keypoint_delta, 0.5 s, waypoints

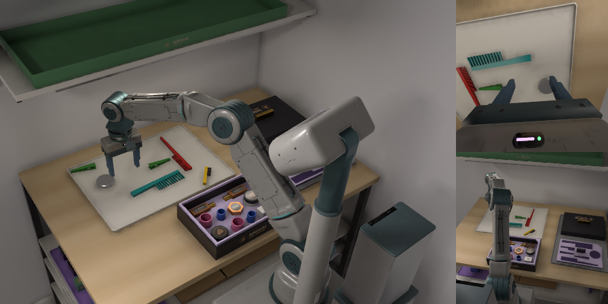R -271 1049 1193, 0 100 0, -83 0 -56, 73. Base. Camera 1145, 3 63 77, 100 -4 0

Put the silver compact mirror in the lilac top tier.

R430525527497501495503501503 B500500500
